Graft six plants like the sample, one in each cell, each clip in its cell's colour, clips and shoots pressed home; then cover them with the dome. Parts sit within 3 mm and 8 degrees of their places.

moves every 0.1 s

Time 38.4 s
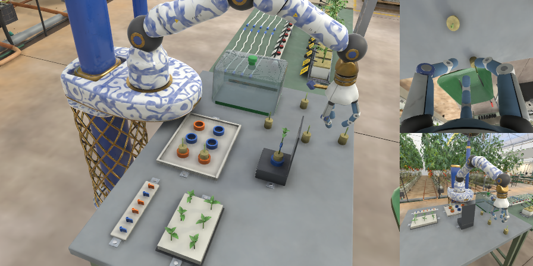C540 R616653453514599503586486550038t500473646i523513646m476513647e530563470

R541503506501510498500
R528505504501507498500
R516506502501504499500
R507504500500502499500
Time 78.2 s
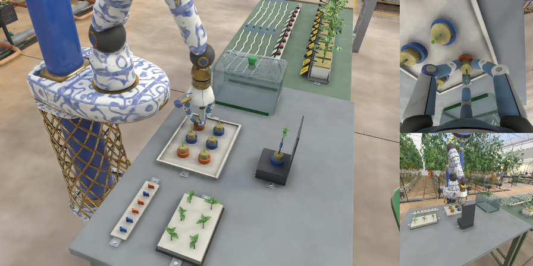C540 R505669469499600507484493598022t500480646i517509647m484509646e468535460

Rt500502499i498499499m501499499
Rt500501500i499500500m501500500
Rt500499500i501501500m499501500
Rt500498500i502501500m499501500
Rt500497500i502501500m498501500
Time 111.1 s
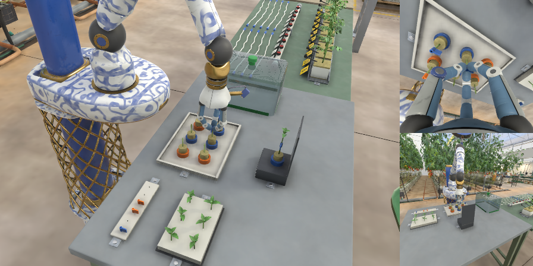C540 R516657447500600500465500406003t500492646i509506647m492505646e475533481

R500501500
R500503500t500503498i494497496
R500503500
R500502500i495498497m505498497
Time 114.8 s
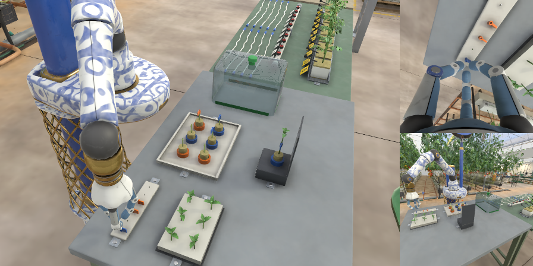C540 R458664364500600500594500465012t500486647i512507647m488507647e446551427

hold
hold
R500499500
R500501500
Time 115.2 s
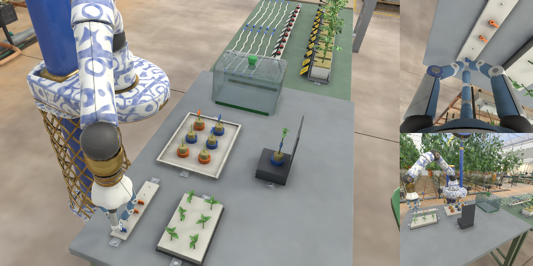C540 R458664364500600500594500465012t500486647i512507647m488507647e446551427

R500507500
R500513501
R500515501
R500515501
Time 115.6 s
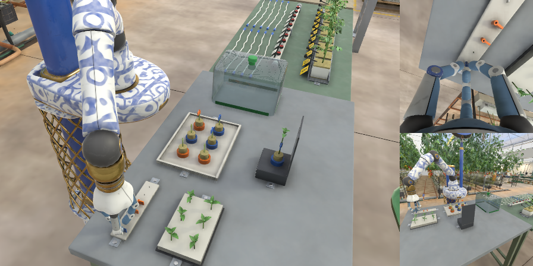C540 R458669365500600500594500465012t500486647i512507647m488507647e447554425

R500511500
R500508500t500503500i497499500m502499500
Rt500505500i495497500m504497500
R500501500t500505500m504497500
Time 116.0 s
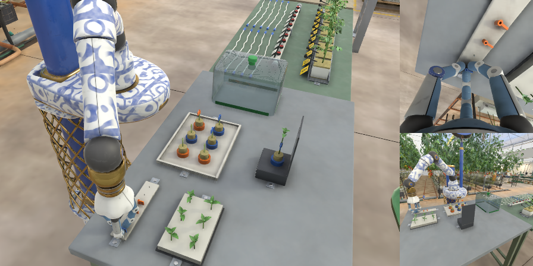C540 R458672365500600500594500465006t500489647i509506647m490506647e447556424

Rt500505500i495497500m505497500
Rt500502499i498499499m502499499
Rt500504497i494496496m506497496
R500499500t500505497i493496495m507496495
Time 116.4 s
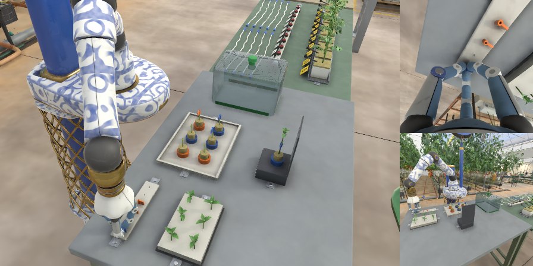C540 R458672364500600500594500465003t500491647i508504647m491505647e447556424

R501494501500502500500
R502488504500504500500
R506485515500509500500m506497497
R511484526500514500500
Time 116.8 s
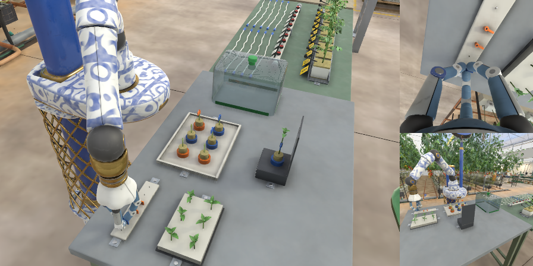C540 R460667369500600500589499455003t500491647i508504646m491505646e448552427

R516486536500518501500
R520488543500522500500
R521489546500523500500
R521489546501523500500
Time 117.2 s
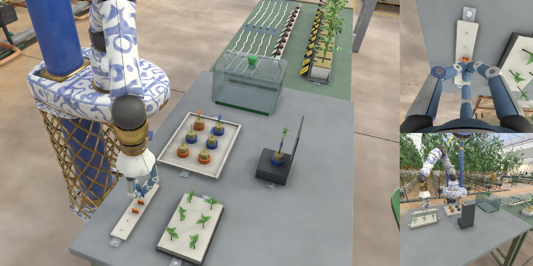C540 R469662388500600499570499429003t500491647i508504646m491505647e454541440

R522489546501523500500
R522489547501523500500
R521489547501523500500
R521489546501524500500
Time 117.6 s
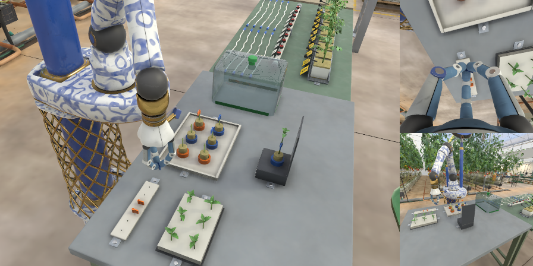C540 R478657409500600499541499409003t500491647i508504646m491505647e459533455

R521489545500524500500
R521489546500523500500
R521489547501523500500
R522489546501523500500
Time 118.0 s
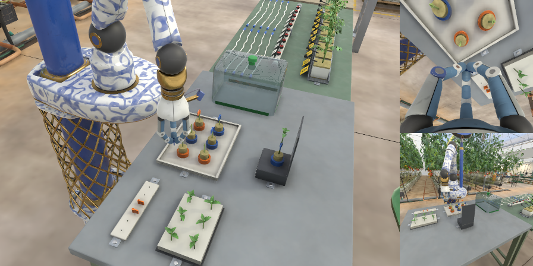C540 R488653429500600499506499400003t500491647i508504646m491505647e460528471

R522490546501523500500
R521490545501523500500i494498497
R518492540500521500500
R515496533500517500500
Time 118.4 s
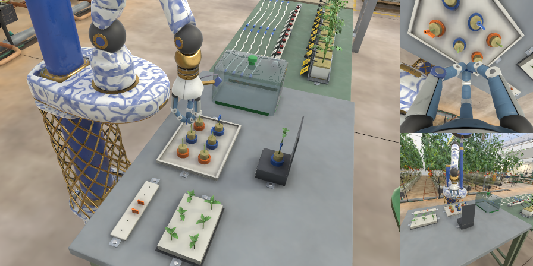C540 R497649448500600499474499403003t500491647i508505647m491505647e457525482

R510502522501512500500
R505506511501507500500
R502506504
R501504501
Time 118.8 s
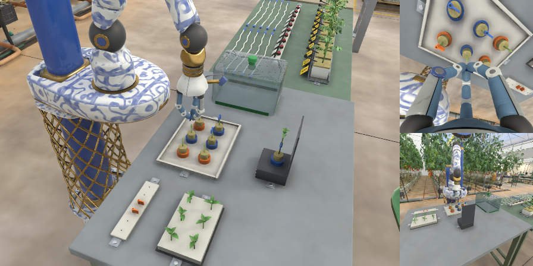C540 R499651453500600500466500406003t500491647i508505647m491505647e459525484

R500502500
R500501500
hold
hold
R500505499
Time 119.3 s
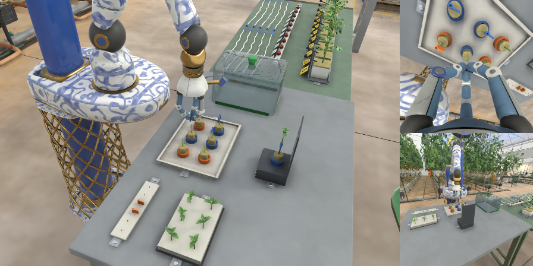C540 R499652453500600500466500406003t500491647i508505647m491505647e460525484

R500509498
R501508499500501500500
R500506500
R499504500
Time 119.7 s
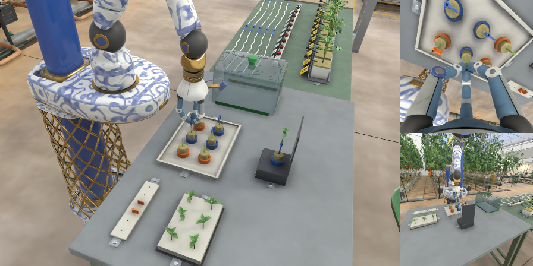C540 R499655452500600500465500406003t500491647i508505647m491505647e463527483

R499503499
hold
R499501500
R499502500
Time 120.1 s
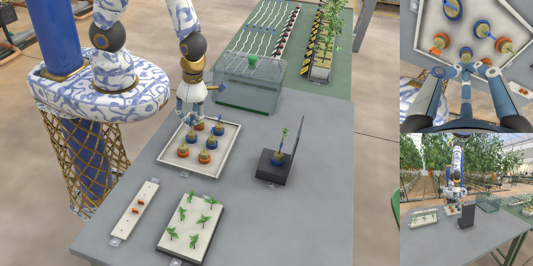C540 R499656452500600500465500406003t500491647i508505647m491505647e464527482

hold
R500501500
R500501500
R500501500
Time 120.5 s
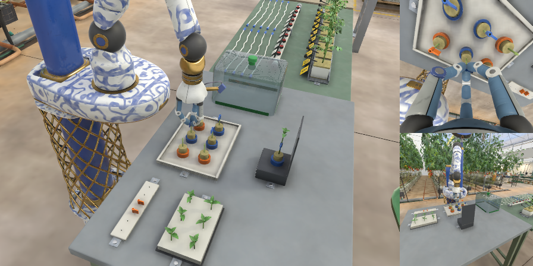C540 R499657452500600500465500406003t500491647i508505647m491505647e464527482

hold
hold
R500501500
R500503500
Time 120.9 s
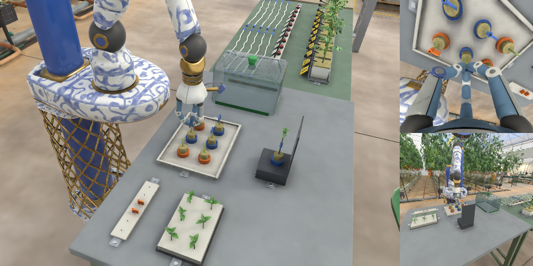C540 R499657452500600500465500406003t500491647i508505647m491505647e465528482

R500504500
R500504500m507498496
hold
hold
R500500500
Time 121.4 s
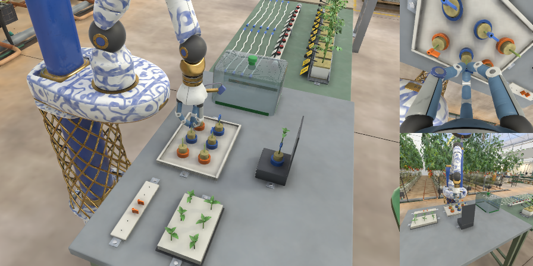C540 R499658452500600500465500406003t500491646i508505646m492505646e466528481

R500498500
R500496500
R500495500
hold
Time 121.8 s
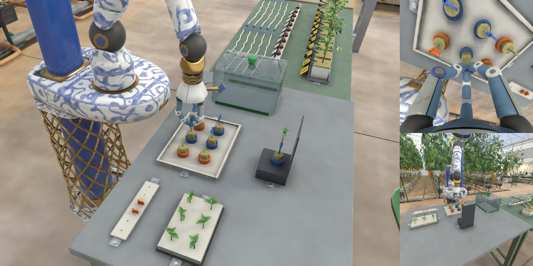C540 R499657452500600500465500406003t500491646i508505647m492505646e464527482

hold
hold
hold
R500501500
R500503500m506496497
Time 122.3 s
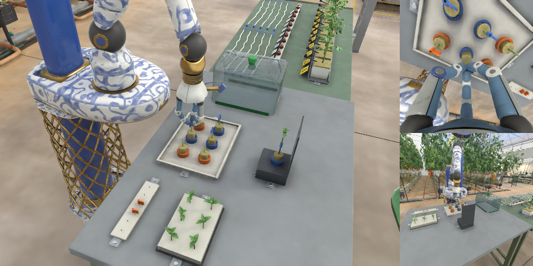C540 R499657452500600500465500406003t500491646i508505647m492505646e464527482

R500503499
R500503499t500503498i495498498m504497498
Rt500501499i499499499m502499499
Rt500499500i501500500m500501500
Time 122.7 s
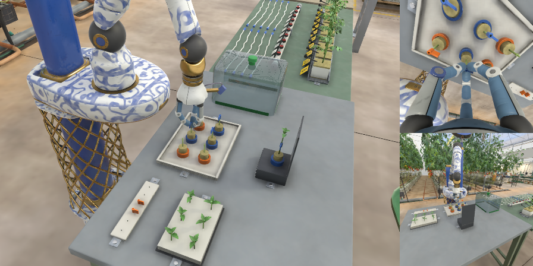C540 R499658452500600500465500406003t500491646i508505647m491505646e465528481

Rt500499500i501501500m499501500
Rt500498500i502501500m499501500
Rt500497500i502501500m498502500
Rt500496500i503502500m497502500
hold
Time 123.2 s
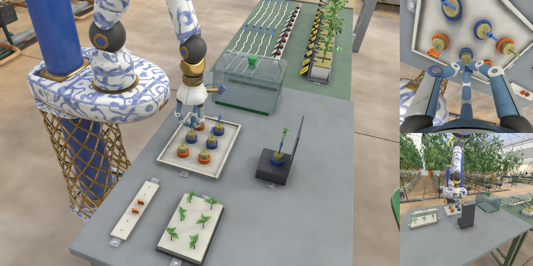C540 R499658452500600500465500406011t500487646i511507647m488507646e465528481

Rt500498500i502501500m499500500
hold
R500498500t500499500
R500492500
R499486498500498500500t500501500i499499500
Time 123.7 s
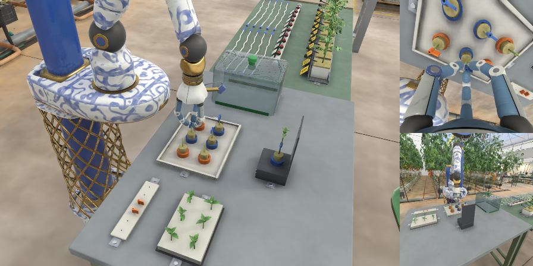C540 R499657452500600500465500406013t500485646i513508647m488507646e464527482

R493485488500490500500t500501500
R488489475500482500500
R482497464500475500500
R479504457500471500500
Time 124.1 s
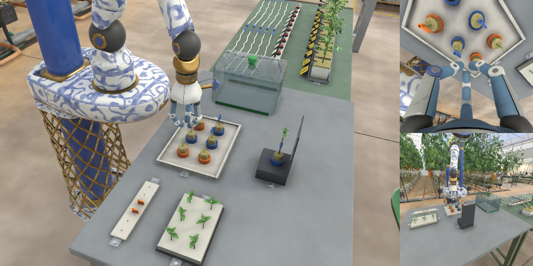C540 R494652442500600500490500401012t500486646i512507647m488507646e459526478

R477507454500470500500
R477507453500469501500
R477508453500469501500
R478508454500469500500i501500500
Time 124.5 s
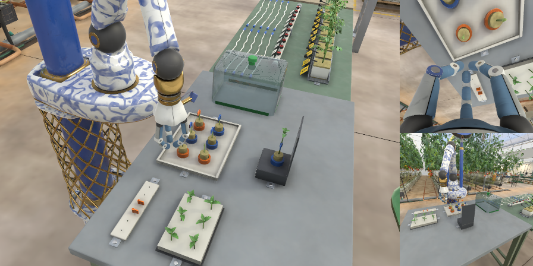C540 R484656422500600500535500406012t500486646i512507647m488507646e459529465

R478508454500469500500
R477508454499469500500
R477508455499470500500
R478507456500470500500
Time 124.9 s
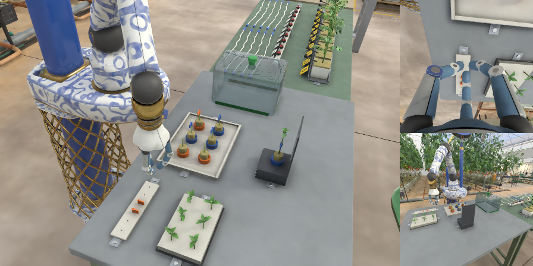C540 R473659401500600500574500432012t500486646i512507647m488507646e456535450

R481508460500473500500
R484509467499478500500
R490509479499484500500
R494508488499490500500
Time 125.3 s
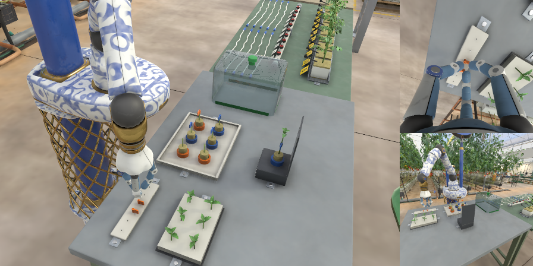C540 R466662387500600500591500459012t500486646i512507647m488507646e451541439

R498505495499495500500
hold
hold
hold
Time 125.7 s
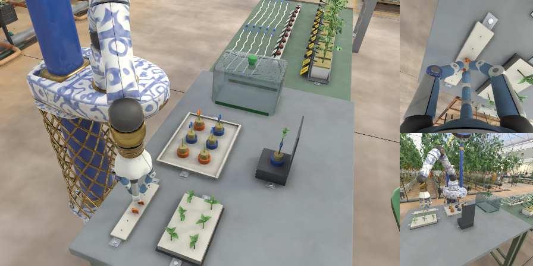C540 R466664386500600500594500465012t500486646i512507647m488507646e451542438

R499506500500499500500
R499513501
R500516501500499500500
R500515500
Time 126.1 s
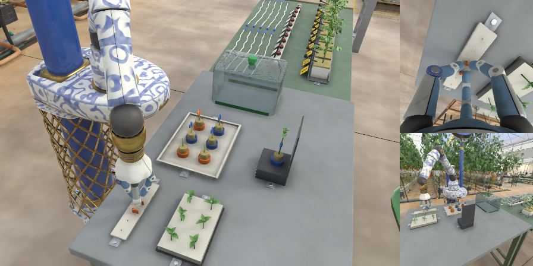C540 R465669386500600500594500466012t500486646i512507647m488507646e451544436

R500511500
R500508500t500502500i497499500m502499500
R500504500t500504500i495498500m504498500
Rt500504500
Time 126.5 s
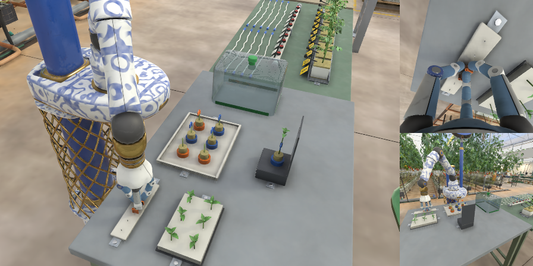C540 R466673386500600500594500467009t500488646i511506647m489507647e452546434

Rt500504500i495497500m504497500
Rt500505500i495497500m504497500
Rt500502499i496498498m503498498
Rt500504497i493496495m507496495
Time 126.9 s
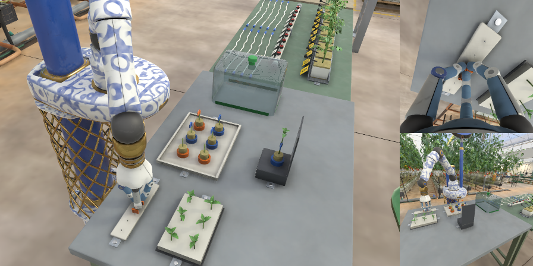C540 R465673386500600500594500467004t500491647i508505648m491505648e452546434

hold
R500499500m506497496
R500494501500502500500
R502489503500505500500i494497497
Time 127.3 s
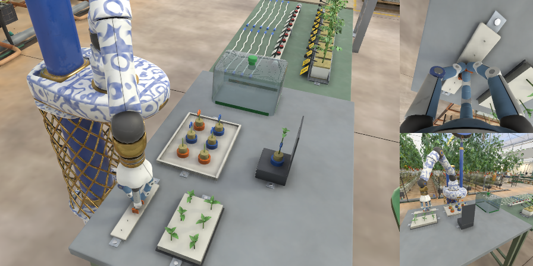C540 R466672386500600500594500465003t500490646i508504646m491505646e452546434

R509485509500512500500
R517483516500519500500
R523483523500525500500
R527485528500529500500
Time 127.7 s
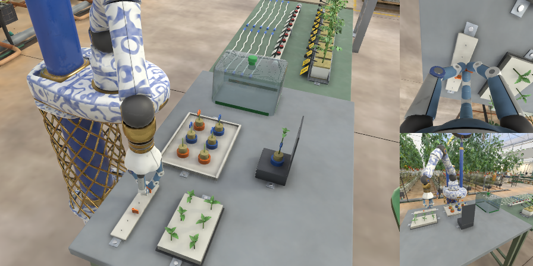C540 R472665392500600499581500442003t500490646i508504647m491505646e456540442

R530486530500530500500
R530486530500530500500
R529486530500530500500
R530487529500530500500
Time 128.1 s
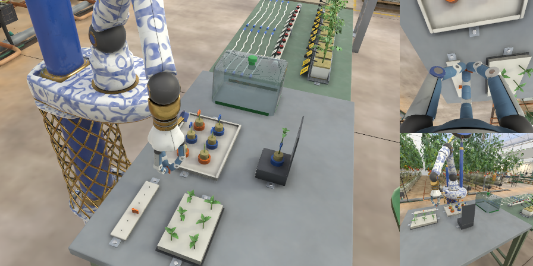C540 R486659406500600499547499412003t500490646i508504647m491505646e464535455

R530487530500530500500
R530486530500530500500
R530486530500531500500
R529488529500530500500
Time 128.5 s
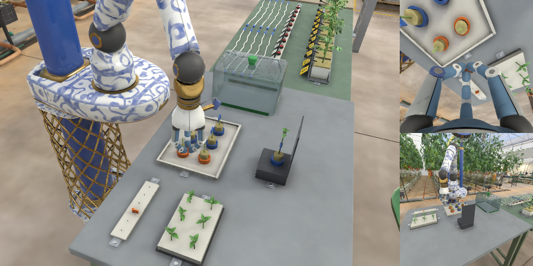C540 R499653419500600499502499400003t500490646i508504647m491505646e469533468

R527490526500527499500
R523493522500523499500
R515500515500516500500
R508505508501509500500
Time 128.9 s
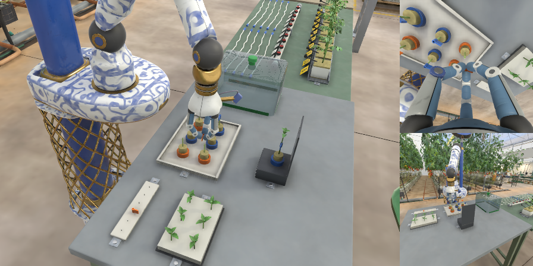C540 R509650429500600499468499405003t500490646i508504647m491505646e472532475

R503506502
R500504500500501500500
R500502500
R500501500
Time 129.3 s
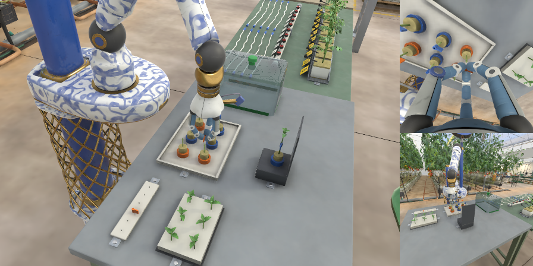C540 R510652429500600500465500406003t500490646i508504647m491505646e474533475

Ri493498496m506498497
hold
hold
R500503500
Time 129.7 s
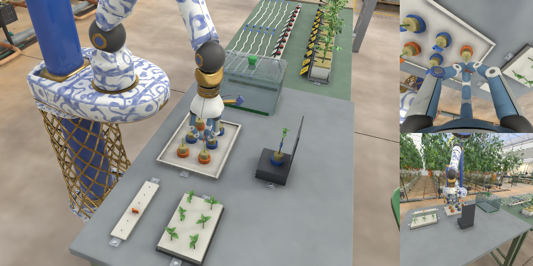C540 R510652429500600500465500406003t500491646i507505646m491505646e474533475

R501507500
R501507500
R500505500
R499504500
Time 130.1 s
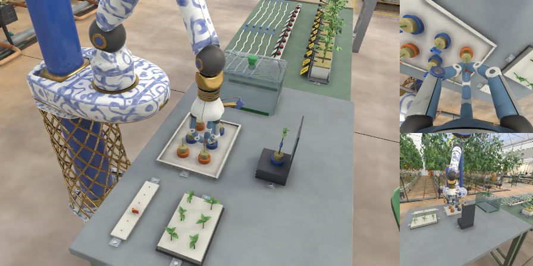C540 R510655429500600500465500406003t500491646i507505646m491505646e475535474

hold
R500502500
R499502500
hold
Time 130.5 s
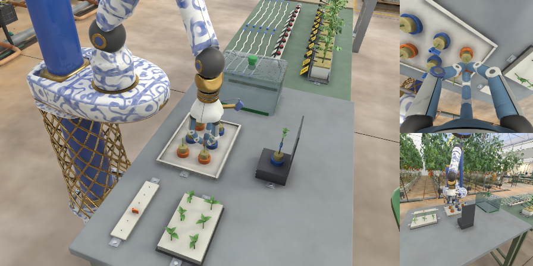C540 R510656429500600500465500406003t500491646i507505646m491505646e476535474

R499501500
R500502500
hold
hold
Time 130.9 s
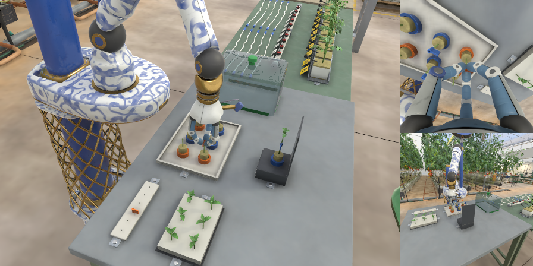C540 R510657429500600500465500406003t500491646i507505646m491505646e476535473

hold
R500502500
R500504500
R500504500
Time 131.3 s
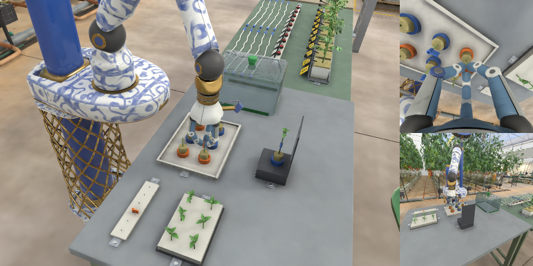C540 R510658429500600500465500406003t500491646i507505646m491505646e477536473

R500503500
hold
hold
R500499500
R500497500
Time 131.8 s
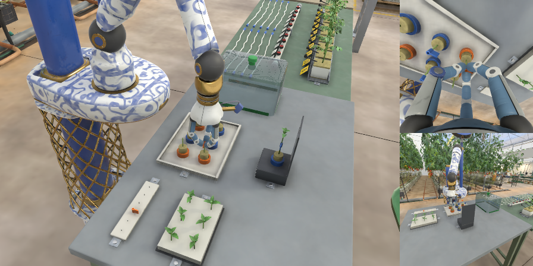C540 R510658429500600500465500406003t500491646i507505646m491505646e477536473

R500496499
R500495499
R500497500
hold
